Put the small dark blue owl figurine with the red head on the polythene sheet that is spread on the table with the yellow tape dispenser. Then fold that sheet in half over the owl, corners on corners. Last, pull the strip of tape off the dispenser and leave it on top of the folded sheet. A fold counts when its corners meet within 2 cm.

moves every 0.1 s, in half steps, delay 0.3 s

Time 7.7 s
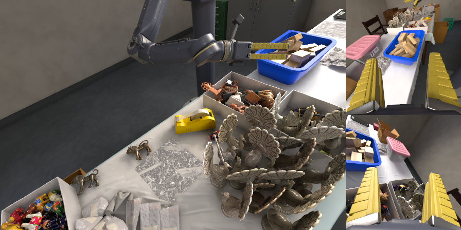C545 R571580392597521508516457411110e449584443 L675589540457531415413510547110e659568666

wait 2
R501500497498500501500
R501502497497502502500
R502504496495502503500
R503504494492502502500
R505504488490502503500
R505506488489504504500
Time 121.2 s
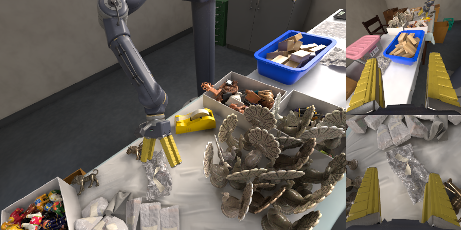C545 R465639330499575433413533538110e436541430 L675589540457531415413510547110e659568666

R512478540514514527500
R512486540516514530500
R511490538515514529500
R506494529512512521500
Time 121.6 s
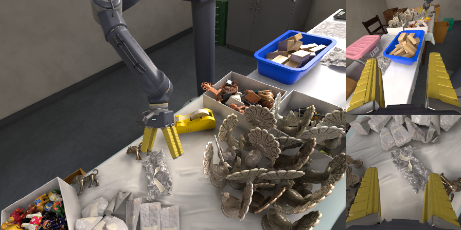C545 R468630335491577437413525543110e432536431 L675589540457531415412510547110e659568666

R506496518507508512500e522492487
R501498509504504507500
hold
hold
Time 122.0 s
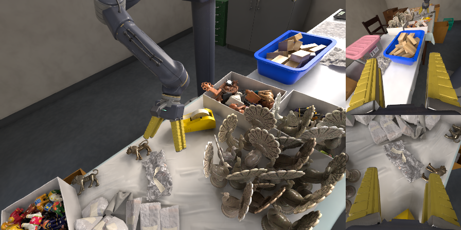C545 R470627342470579446415503552109e437535427 L675589540457531415413510547110e659568666

hold
hold
R499508487498498497500
R497516472496492493500
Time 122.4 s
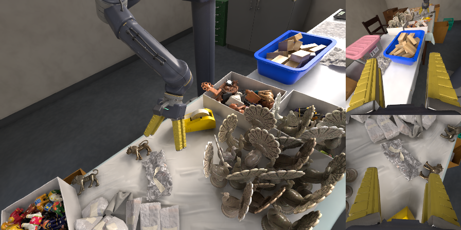C545 R470627343467579448415500553109e439534426 L675589540457531415413510547110e659568666

R495530447495486487500
R492540435493480481500
R495546447494484485500
R494546471495490491500
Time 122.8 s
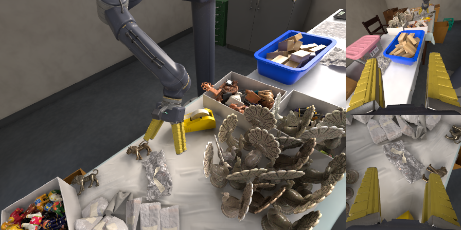C545 R470629339472579446414504550109e439535426 L675589540457531415412510547110e659568666

R500544488
R498538497
R503530501
R501524502
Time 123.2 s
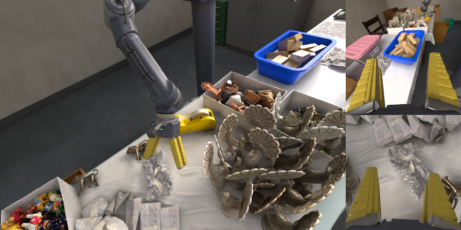C545 R469639330484579441410513541109e443541426 L675589540457531415412510547110e659568666

R498516501
R500510500
R503504501500502500500
R504502502500506500500
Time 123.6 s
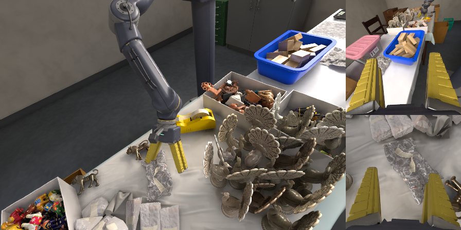C545 R468645330485579441410514541109e446546425 L675589540457531415413510547110e659568666

R506502506499512498500
R508502509499518498500
R510502508500520500500
R513502506500522500500
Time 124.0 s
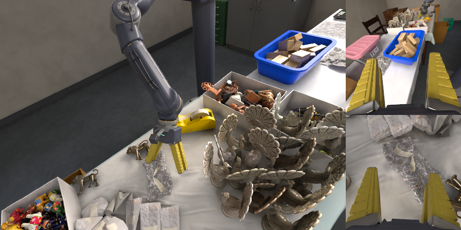C545 R469646330483579441411513544110e447546425 L675589540457531415412510547110e659568666

R509502504499518498500
R506502503501510497500
hold
R501502502500502500500
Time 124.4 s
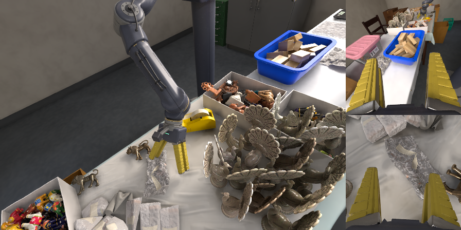C545 R471646331474579444418513556110e450547424 L675589540457531415412510547110e659568666

hold
R500502500499502498500
hold
hold
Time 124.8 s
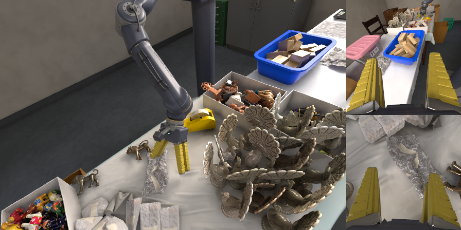C545 R471646332473579445420513558109e451548423 L675589540457531415412510547110e659568666

R503502501
R505502501e507496496
R511502503500502500500
R514502504500504500500
R514502504499504498500
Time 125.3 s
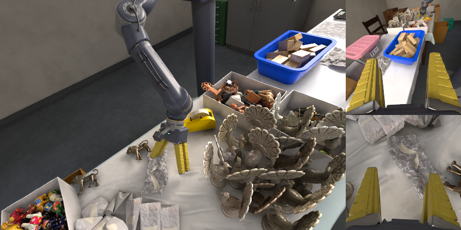C545 R471646332473579445420513559110e451548423 L675589540457531415412510547110e659568666

R514502504499504498500
R513502502
hold
R503502501
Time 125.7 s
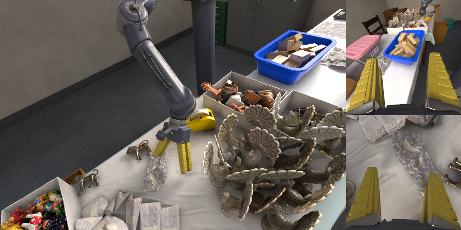C545 R474646332472579446421513560110e453547422 L675589540457531415412510547110e659568666

hold
hold
hold
R500500500
